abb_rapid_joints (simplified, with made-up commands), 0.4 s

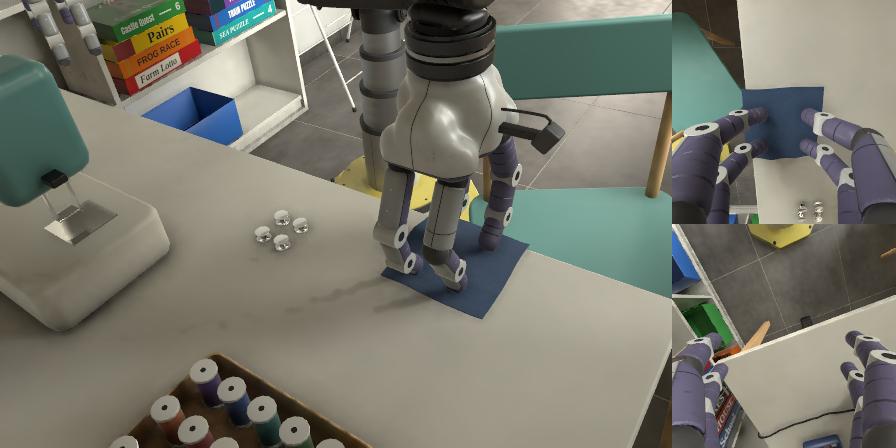R joints 128 51 -106 103 114 -97 -8, 648 -398 134, 0 0 -100, 53 85 0, 202, tips 29 -117 235, 29 116 235, -29 116 235, -29 -116 235. L joints 119 31 -124 58 -61 85 6, 910 475 25, 1 1 -100, 98 -21 1, 55, tips 29 41 235, 29 -40 235, -29 -39 234, -29 42 235. Torso joints 348. Camera 1421 633 516, -66 -41 -64, -43 89 -13
T_ROB_R: MoveAbsJ [128.2,51.4,-105.7,102.6,113.7,-97.2,-8.2], v10, fine, tool0;
T_ROB_R: g_MoveTo 201.7;
T_ROB_R: Set_thumb [29.5,-116.6,234.7];
T_ROB_R: Set_index [29.5,116.4,234.7];
T_ROB_R: Set_middle [-29.5,116.4,234.7];
T_ROB_R: Set_ring [-29.5,-116.4,234.7];
T_ROB_L: MoveAbsJ [118.5,31.1,-124.5,57.5,-61.2,85.0,6.4], v10, fine, tool0;
T_ROB_L: g_MoveTo 54.8;
T_ROB_L: Set_thumb [29.5,40.6,234.9];
T_ROB_L: Set_index [29.5,-39.8,234.6];
T_ROB_L: Set_middle [-29.5,-39.3,234.2];
T_ROB_L: Set_ring [-29.5,41.5,234.8];
Set_torso [347.7];

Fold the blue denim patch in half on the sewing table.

T_ROB_R: MoveAbsJ [128.2,51.3,-105.7,102.5,113.7,-97.4,-8.1], v10, fine, tool0;
T_ROB_L: MoveAbsJ [119.5,33.1,-124.6,60.7,-61.3,85.3,7.9], v50, fine, tool0;
T_ROB_L: g_MoveTo 55.5;
T_ROB_L: Set_thumb [29.4,40.5,234.9];
T_ROB_L: Set_index [29.5,-40.0,234.4];
T_ROB_L: Set_middle [-29.5,-40.0,234.4];
T_ROB_L: Set_ring [-29.5,40.0,234.9];
